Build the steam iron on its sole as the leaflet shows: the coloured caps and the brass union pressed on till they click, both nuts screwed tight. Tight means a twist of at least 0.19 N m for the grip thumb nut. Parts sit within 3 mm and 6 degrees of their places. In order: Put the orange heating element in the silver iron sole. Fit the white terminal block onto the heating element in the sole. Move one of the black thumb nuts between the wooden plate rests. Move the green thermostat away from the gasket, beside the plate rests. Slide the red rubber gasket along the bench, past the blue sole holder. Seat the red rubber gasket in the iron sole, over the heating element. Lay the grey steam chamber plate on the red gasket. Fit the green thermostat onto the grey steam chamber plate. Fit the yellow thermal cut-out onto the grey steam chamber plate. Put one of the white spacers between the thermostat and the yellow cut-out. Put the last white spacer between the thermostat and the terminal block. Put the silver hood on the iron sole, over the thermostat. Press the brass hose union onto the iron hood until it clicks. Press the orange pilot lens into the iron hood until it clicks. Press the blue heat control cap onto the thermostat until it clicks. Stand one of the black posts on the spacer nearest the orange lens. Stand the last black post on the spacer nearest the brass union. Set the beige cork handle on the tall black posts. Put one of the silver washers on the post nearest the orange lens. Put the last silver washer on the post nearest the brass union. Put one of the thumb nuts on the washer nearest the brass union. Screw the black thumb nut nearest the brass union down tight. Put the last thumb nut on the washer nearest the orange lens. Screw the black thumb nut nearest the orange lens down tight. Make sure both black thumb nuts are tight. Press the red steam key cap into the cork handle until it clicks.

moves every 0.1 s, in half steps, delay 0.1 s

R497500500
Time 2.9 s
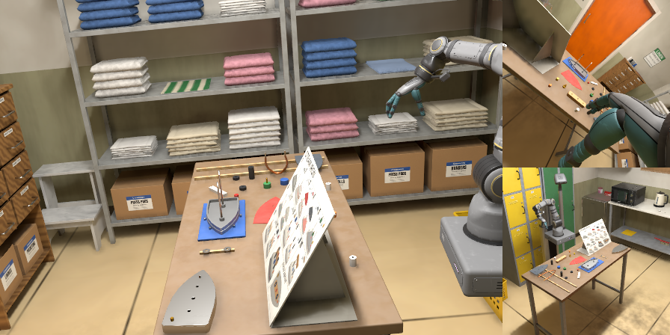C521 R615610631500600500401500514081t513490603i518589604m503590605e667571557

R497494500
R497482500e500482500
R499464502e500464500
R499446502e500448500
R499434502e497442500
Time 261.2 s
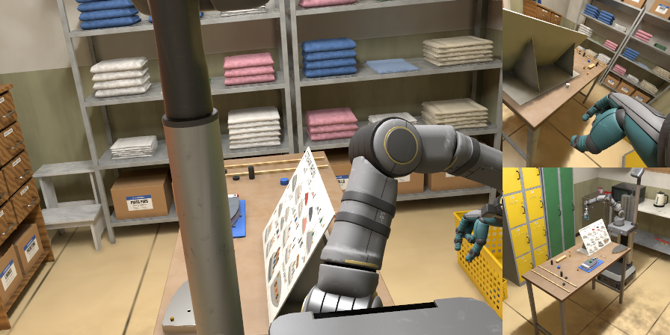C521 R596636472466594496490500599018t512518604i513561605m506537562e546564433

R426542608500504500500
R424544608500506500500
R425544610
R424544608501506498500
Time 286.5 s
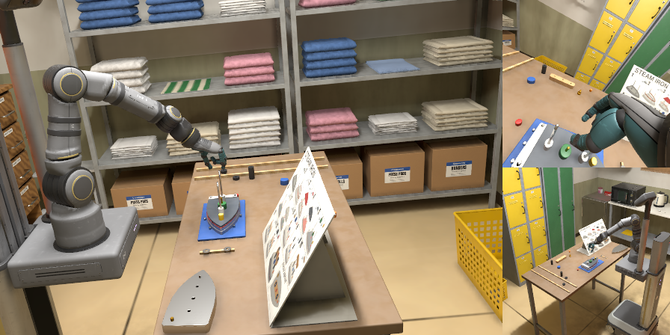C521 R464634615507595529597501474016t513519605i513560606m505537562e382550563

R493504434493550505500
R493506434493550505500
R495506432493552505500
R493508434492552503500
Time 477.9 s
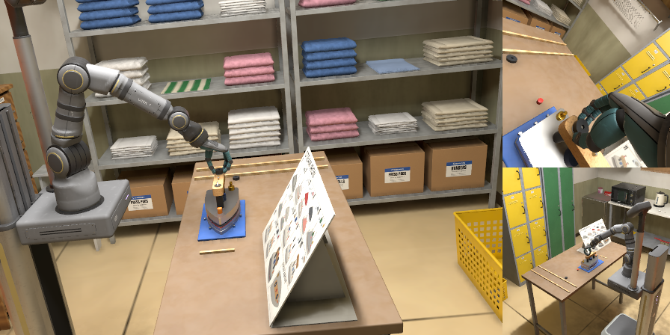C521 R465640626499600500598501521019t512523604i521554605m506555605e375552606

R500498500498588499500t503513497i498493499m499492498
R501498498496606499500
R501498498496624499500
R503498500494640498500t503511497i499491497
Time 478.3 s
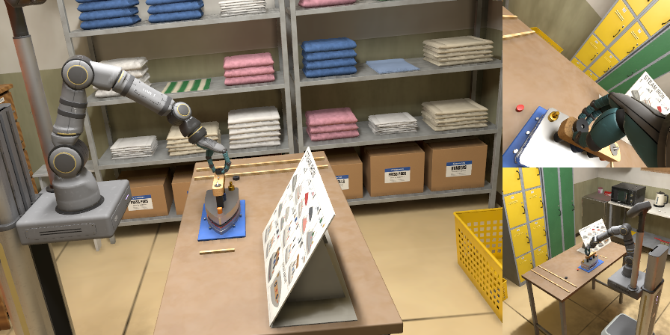C521 R464640626498600502594502465019t513524604i520555606m505556605e374552615

R503498500494646498500
R501498498496648499500e589552547
R500498500497648500500
R500498500496648502500t502514496i499494498
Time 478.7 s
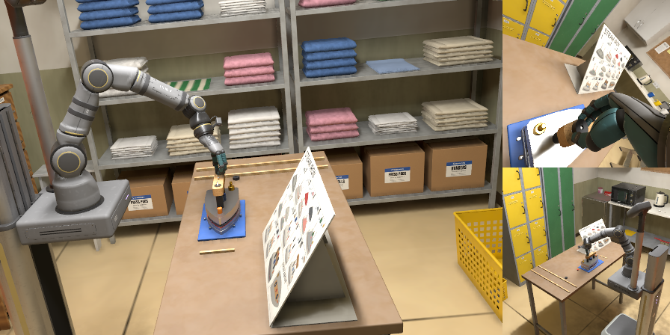C521 R465640626500600502540501409019t513522604i521553605m505554605e384557622

R500498500497650503500
R499500502497650503500
R499498502497644503500
R499498502497606503500
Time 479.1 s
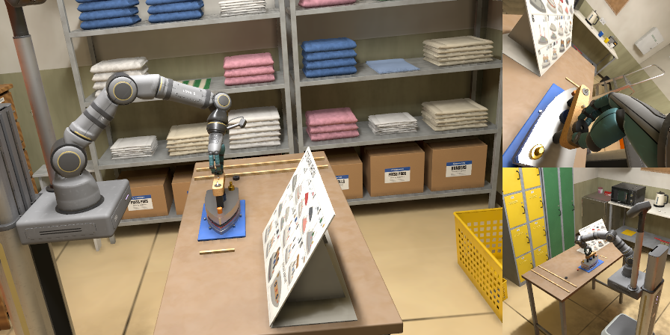C521 R465640626501600501460501408019t513523604i521553605m505555605e399569628

hold
R500498500500526503500
hold
hold
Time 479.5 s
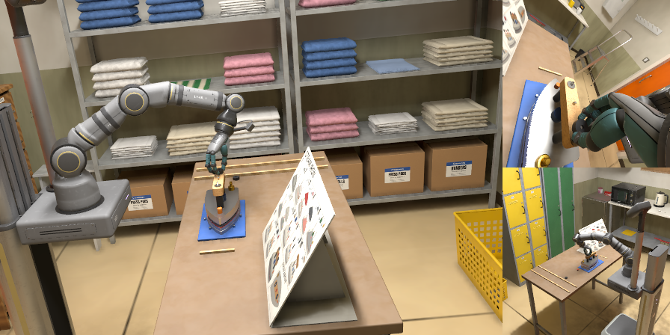C521 R465640626500600500430500429019t513523604i521554605m505555605e406578628

R500498500500500500500
Rt501507498i499496499m500496498
Rt500501500i500499500m500499500
Rt500499500i500501500m500501500
Rt500498500i500501500m500501500
Rt500498500i500502500m500502500
Rt500497500i500502500m500502500
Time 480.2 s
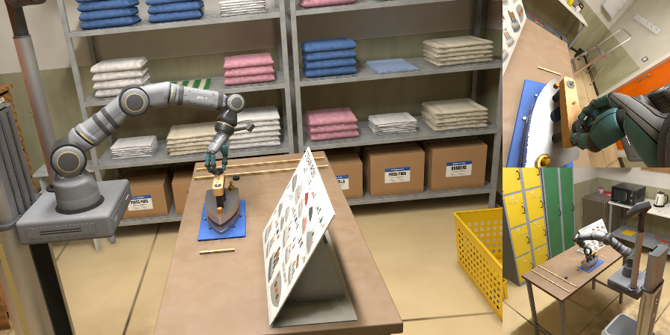C521 R465640626500600500430500429024t513521604i521556605m505557606e407579628

Rt500497500i499505500m500505500
hold
Rm500502500
hold
R501500498500480500500
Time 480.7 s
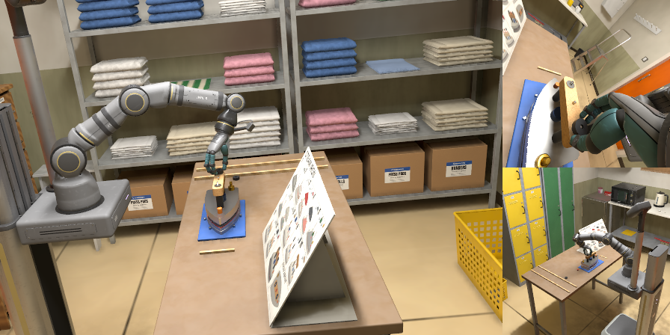C521 R465640626500600500430500429031t513518604i520561605m505562606e407579628

R501500498500438500500
R501498498500396500500e443430499
R498498499500370500500
R498498499500358500500
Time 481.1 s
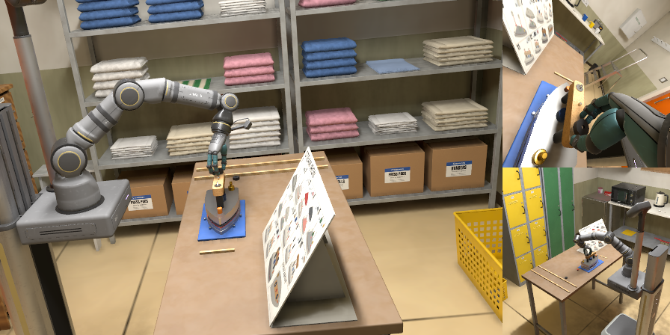C521 R465640626500600500450500413031t513518604i520561605m505561606e403574629

R497498500500354500500
R497498500500354500500
R497498500500354500500
R497498500500354500500
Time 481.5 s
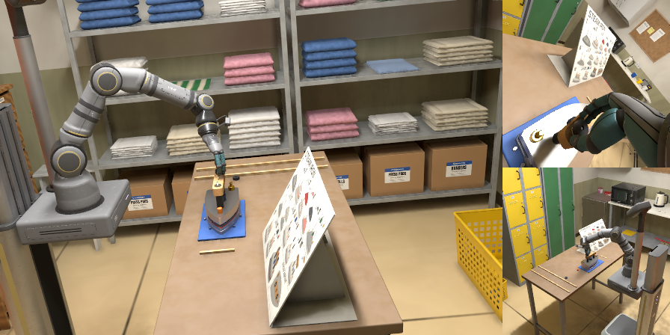C521 R465640626500600500536500407031t513518604i520561605m505561606e389560625

R497500500500354500500
R497500500501364498500
R498500499501382498500
R501498498501400498500
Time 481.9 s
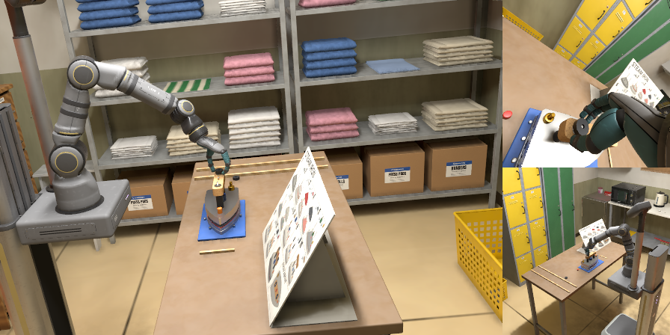C521 R464640626499600500591501459031t513518604i520561605m505561606e377552617

R503498497501410498500
R505498497501416498500
R505498494503418497500m500500499e511508425
R505496497503418497500
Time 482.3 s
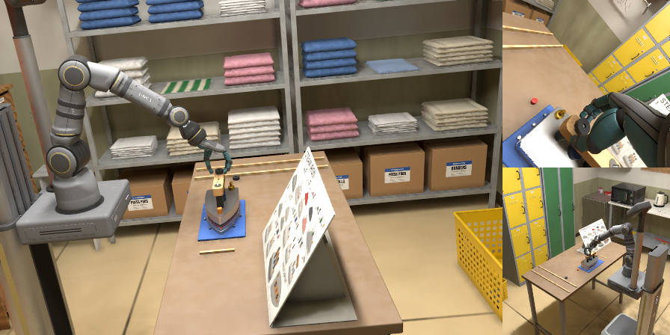C521 R464641626498600499600502504031t513518604i520561605m505561606e373551611

R507496498504410498500
R506492500506390500500
R506490500506372500500
R504488498506360500500
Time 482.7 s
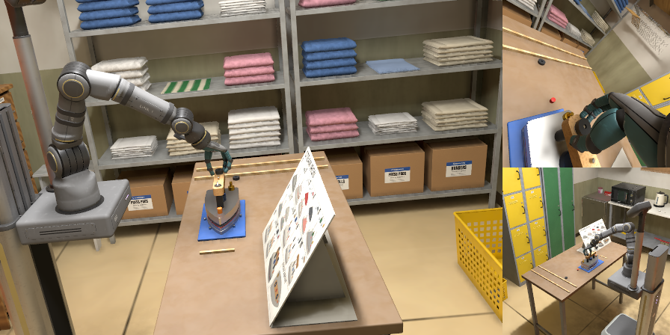C521 R464641626499600497581503558031t513518604i520562605m505561605e378555596

R505490497506356500500
R504494495504356501500
R502500494504354501500
R501502496503354503500
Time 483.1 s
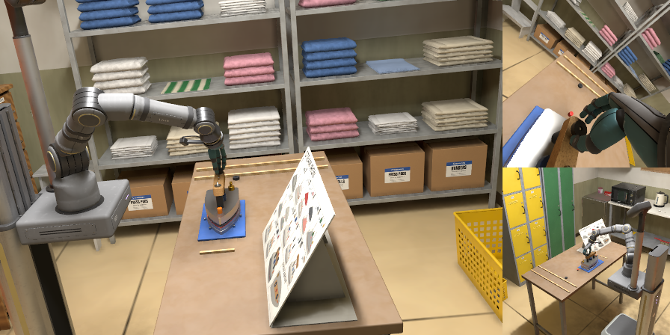C521 R465640627501600498526501597031t513518604i520562606m505561605e389570579

R500502497502354504500
R500502497499354504500
R497502497499370504500
R497502497499404504500
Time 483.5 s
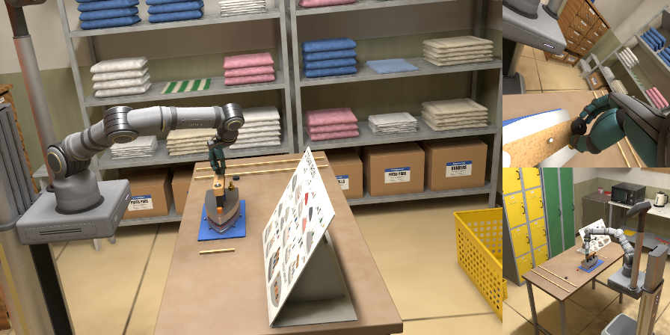C521 R465640626502600500440501580031t513518604i520562606m505561605e406585584

R497502497499440504500
hold
hold
hold
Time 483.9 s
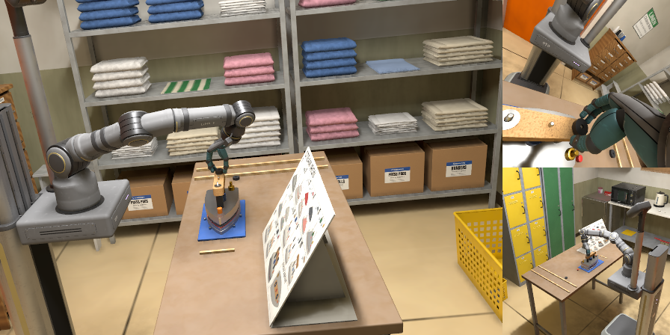C521 R465640626500600500416500555031t513518604i520562606m505561605e413592594

Rt500505500i500494500m500496500
hold
Ri500494500m500496500
Ri500494500m500496500
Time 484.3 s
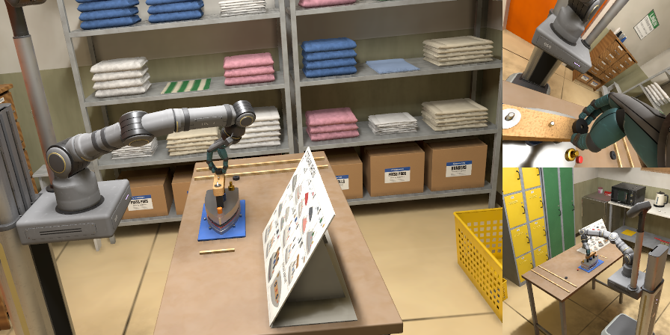C521 R465640626500600500416500554025t513521604i520557606m505558605e413592595

Rt499499500i500499500m500496501
R500500500m500496500
Rt500509498i499494498m500497499
Rt501518495i498489497m500494497
R501500498500520500500
R500500500500562500500t501518494i498489496m499492496
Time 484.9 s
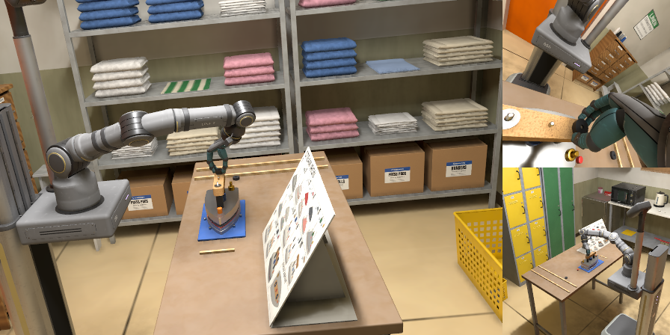C521 R465640626500600500416500554019t513522604i520554606m506555605e413592595

R500498500501604498500e443454412
R500498500501632498500t502520493i498488496m499491496
R500498500503644500500t502522492i498487496m500490496
R502498501503648500500t502525490i498485495m500489495
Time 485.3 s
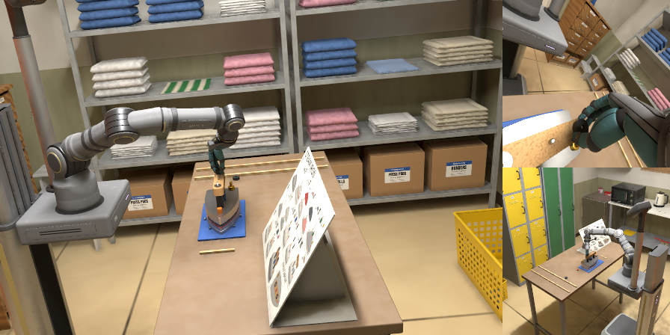C521 R465640626501600499455501589018t513523604i520554605m505554605e406586585

R502498501503648500500
R500498500502648501500i498486495
R500498500502648501500
R501500498502648501500
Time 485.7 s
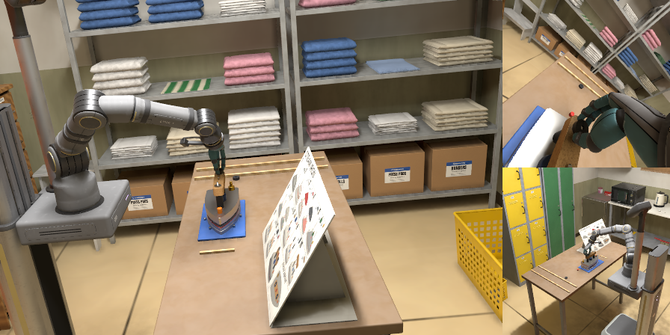C521 R464640626500600499534501594018t511523604i521552605m505554604e390571578

R501500498501638498500
R501500496500620497500t506526490i497489496
R501500496500604497500
R501498496500592497500e469468607
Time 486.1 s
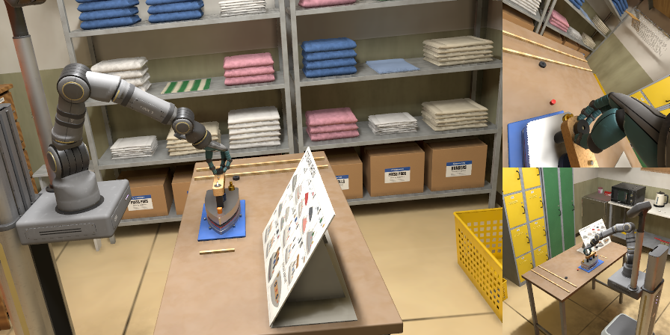C521 R464641626499600500588501547017t509524604i521552605m506555604e378556594

R500498497500588497500t508525491
R500498497501584498500
R501498498498584499500
R503498497498570499500i497486495m499487495
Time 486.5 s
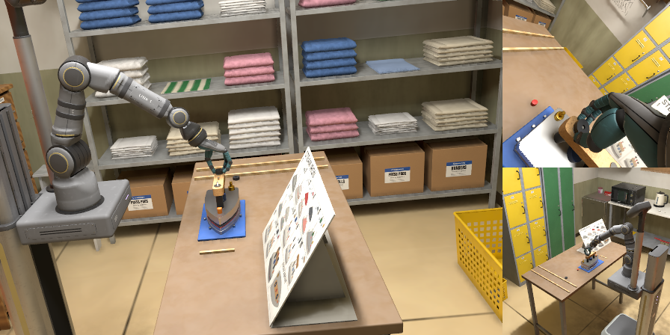C521 R464641626499600501600501506017t510524604i521553605m506556604e374551610

R503498497497546497500
R503498497497524497500
hold
hold
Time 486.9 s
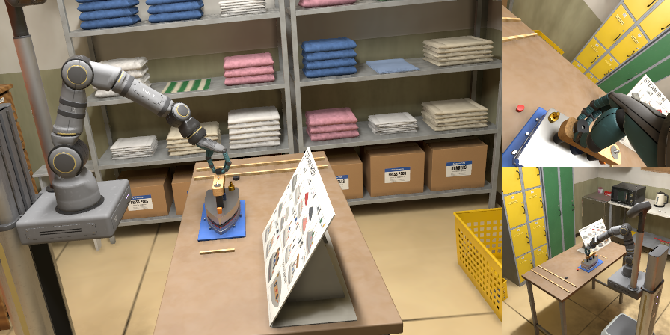C521 R465640626500600501597500475017t511524604i521553605m505555605e374551615

Rt508524490
hold
R500498497
hold
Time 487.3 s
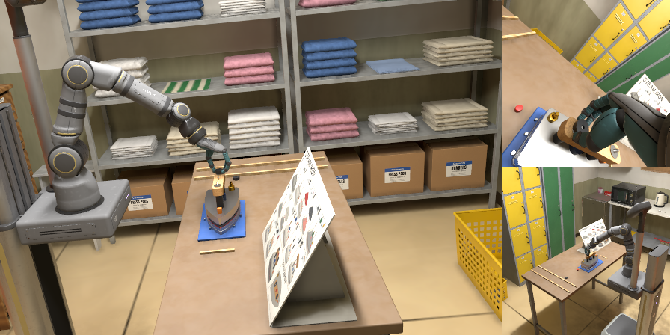C521 R465640626500600500597500474017t513524604i521553605m505555604e374552615

R500498497500502500500
R501498498500532500500
R501498498500568500500
R501498498500572500500
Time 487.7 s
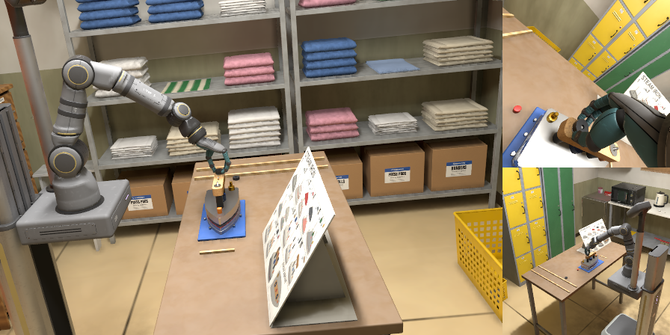C521 R465640626500600500594500467017t514524604i521553605m505555604e374552615

hold
hold
Rt504524491m500489496
hold
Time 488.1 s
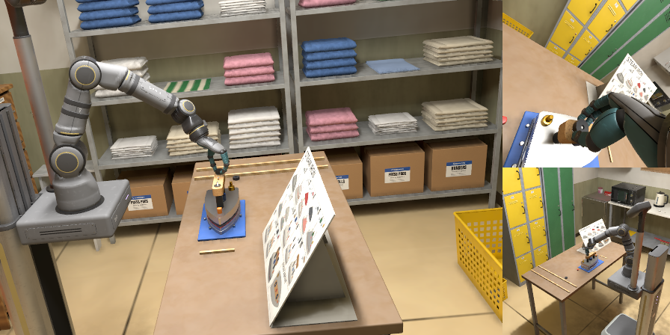C521 R465640626500600500583500444017t514524604i521553605m505555604e377553618

hold
R500498497500540500500
R498498499500572500500
R498498499500572500500
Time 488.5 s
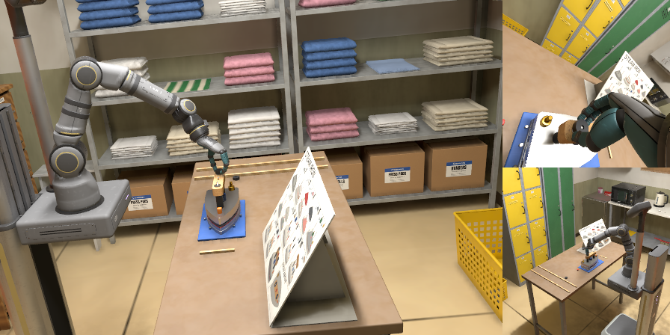C521 R465640626500600500577500436017t513524604i521553605m506555605e378553618

R498498499
hold
hold
hold
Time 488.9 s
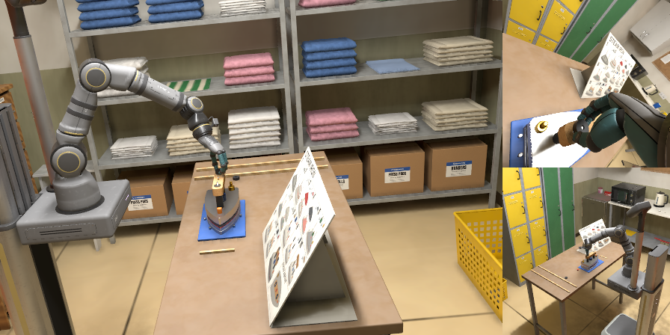C521 R465640626501600500558500419017t512524604i521552605m506555605e382556621

hold
R498498499500530500500
R498498499500554500500
R498498499499554502500
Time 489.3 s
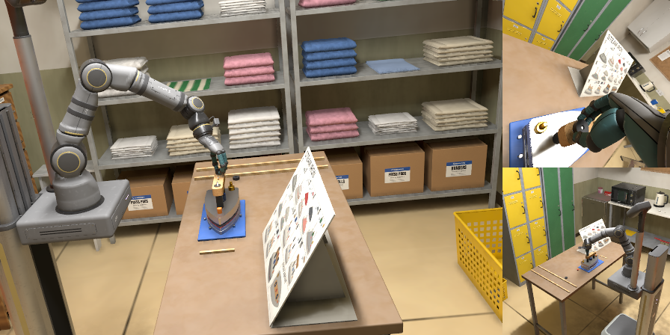C521 R465640626501600500552500415017t512524604i521552605m506555605e383556622

hold
hold
hold
hold
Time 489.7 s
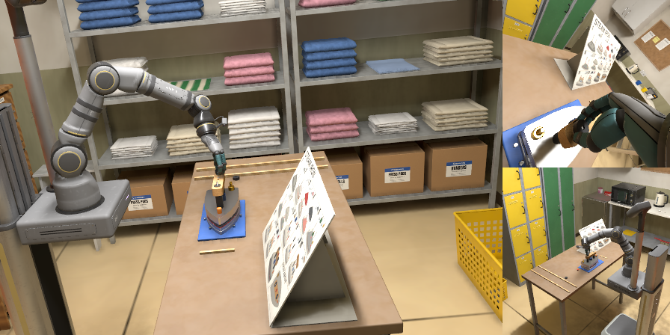C521 R465640626500600499535499406017t511524604i521552605m506556605e387559624

Rt508525490m499487494
R498498499503508500500
R498498499503532500500e523514501
R498498499500554500500
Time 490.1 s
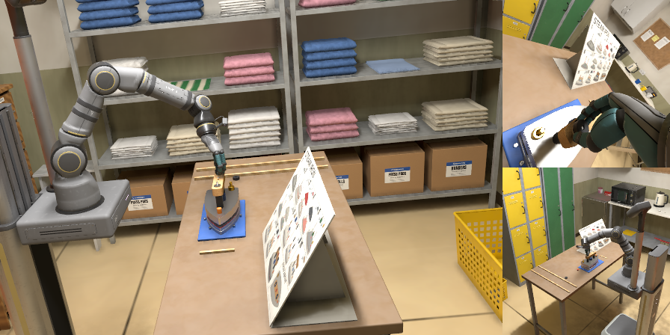C521 R465640626500600500532500405017t512524604i521552605m506555605e388559624

R498498499500548500500
R498498499500530500500
Rt510525490
hold
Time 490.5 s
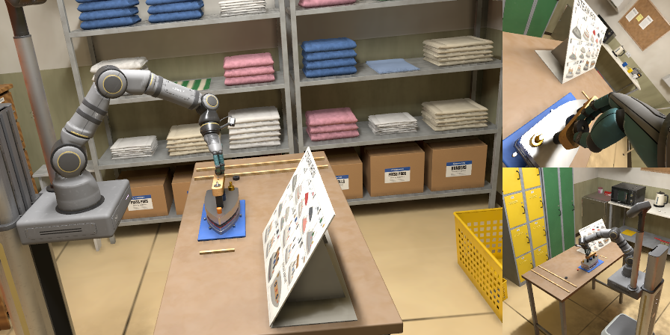C521 R465640626500600500511500401017t511524604i521552605m507556605e392562625

hold
R498498499500508500500
R498498499500536500500
R498498499500564500500
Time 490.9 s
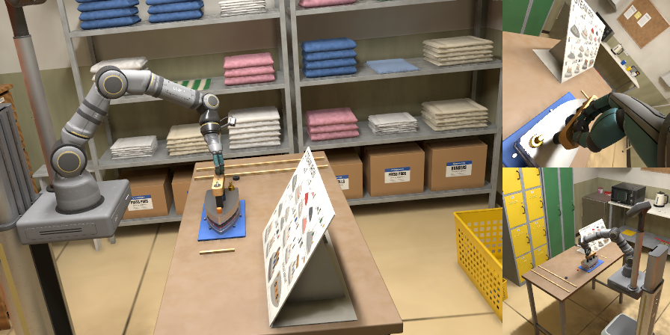C521 R465640626500600500507500400017t512524604i521552605m507556605e393563625

R498498499500560500500
R498498499500540500500
hold
hold
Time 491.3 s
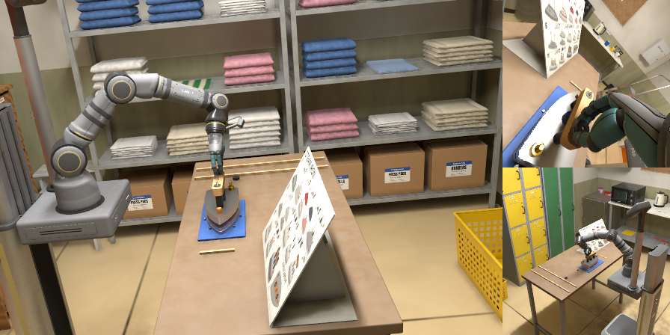C521 R465640626500600500479500402017t512524604i521551605m507556605e398567627

hold
hold
R497498500502536501500t510525490m498486494
R497498500502564501500
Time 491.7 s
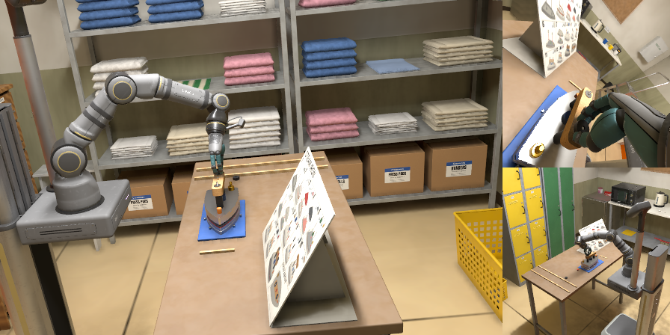C521 R465640626500600500477500403017t512524604i521551605m507556605e398568627

R497498500502564501500
hold
R497498500500518500500
hold
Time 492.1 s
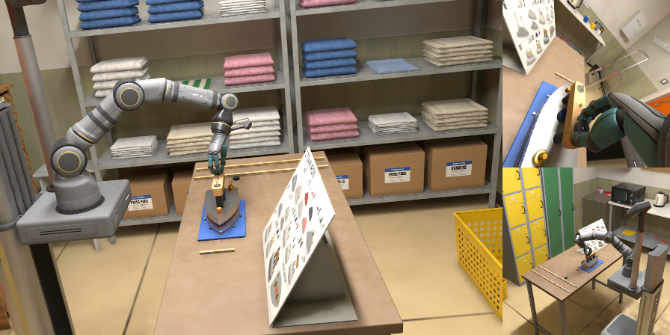C521 R465640626500600500450500413017t512524604i521551605m506557605e403573628

hold
hold
R497498500500528500500
R497498500500548500500
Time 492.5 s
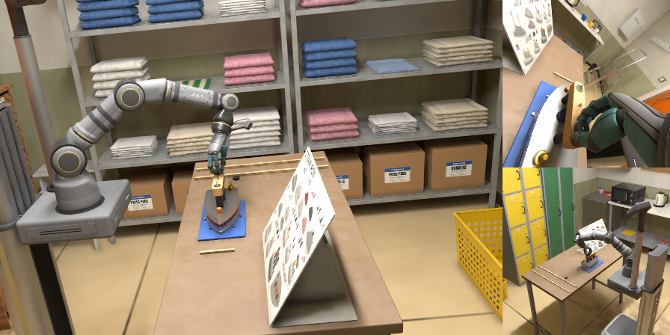C521 R465640626500600500449500414017t512524604i521551605m506557605e403574628

R497498500500548500500t511525490
Rt510524490m498484493
Rt502520492i497488495m498481492
R495498509t493511496i498491497m499487495
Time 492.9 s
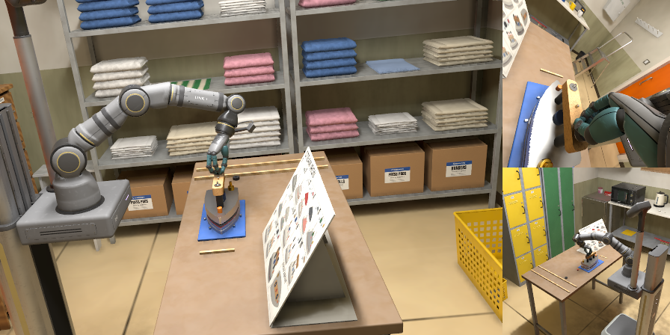C521 R465640625500600499432499427000t524538599i519546604m506554604e407578627

Rt492508497
Rt493509496i499490496m499488495
R498498509t494505498i499492497m499490496
R498496506t494493503i500502500m499498499
R500492503t492480505i501512501m500507500
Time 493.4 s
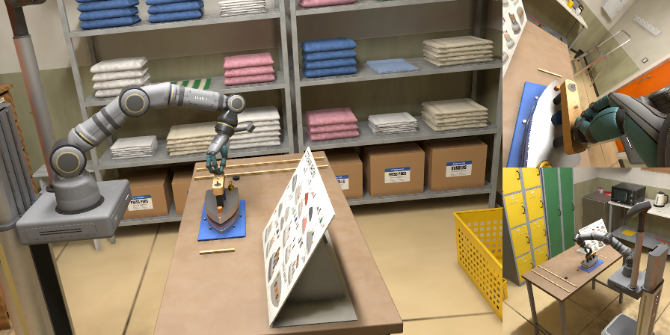C521 R465640624500600499430499428000t523541599i519546604m506552605e407579627

R500486503t491475506i501512501m500511501
R500482506t489471505i501513500m499511500
R499484507t488472503i500508500m499506500
R500488506500492500500t490483500m499501500
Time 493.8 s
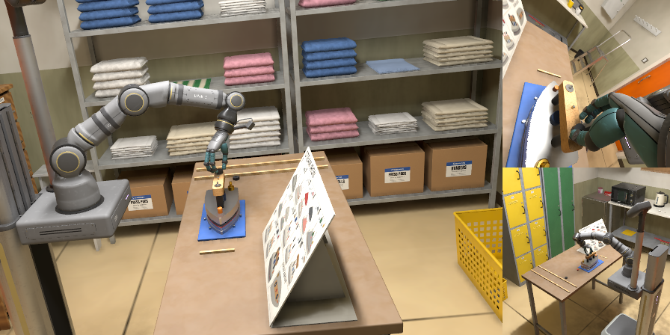C521 R465638625500600500430500428030t515518604i520560605m506563605e406578627

R499490504500482500500t498498500
R499494504500454500500t501505500
R500496503501418498500t503507500
R500498500501386498500e433422490
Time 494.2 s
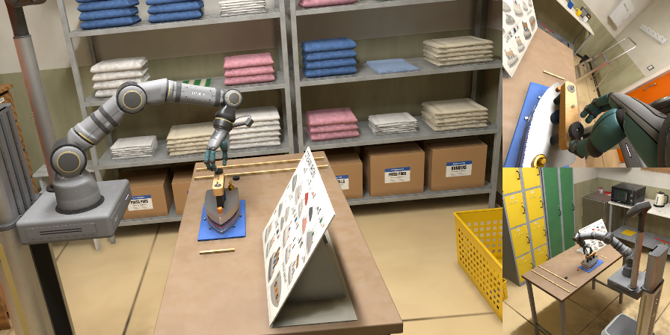C521 R465637626500600500441500419038t511513604i520563605m505563605e405576628

R500498500500366500500
R498498499500358500500
R499498502500356500500
R497498500500356500500
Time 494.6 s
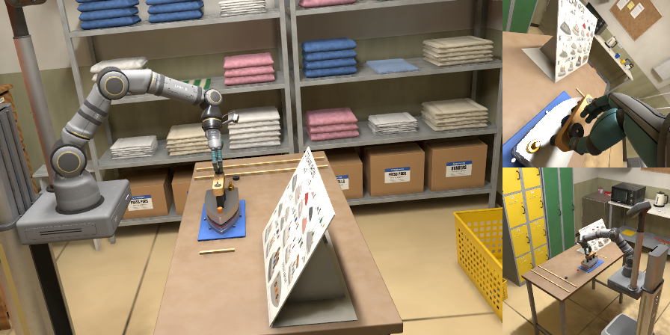C521 R465637626500600500508500400035t513515604i520563605m505563605e394564626

R497498500500356500500
R497498500500356500500
R497500500500358500500
R498500499501380498500
